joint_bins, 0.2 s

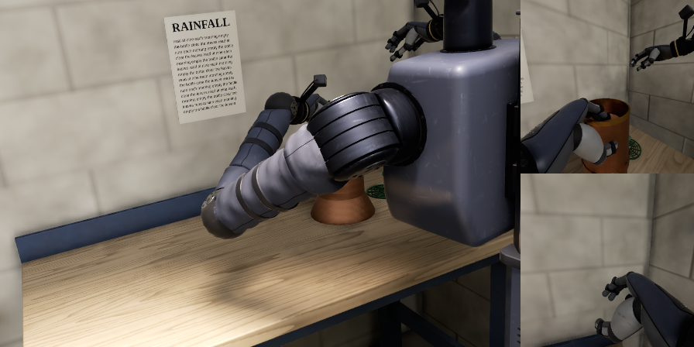R joints 39 58 0 109 46 -67 62, 609 -416 1131, 67 36 -65, 71 -59 40, 41, tips 15 19 124, 23 75 125, 6 75 125, -10 40 66, -22 39 59. L joints 56 17 -51 99 61 -46 37, 541 -134 995, -8 -73 -68, -78 47 -41, 24, tips 15 -27 124, 24 -66 125, 7 -66 125, -10 -41 60, -22 -40 54. Torso joints 606. Base. Camera -479 705 1294, 82 -48 -30, -53 -84 -12

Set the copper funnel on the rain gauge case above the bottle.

127 128 128 128 128 129 128 109 128 128 128 128 128 128 128 128 128 128 128 128 128 128 128 128 128 128 128 128 128 128 66 128 128 128 128 128 129 128 128 128 128 129 130 127 127 129 128 128 128 128
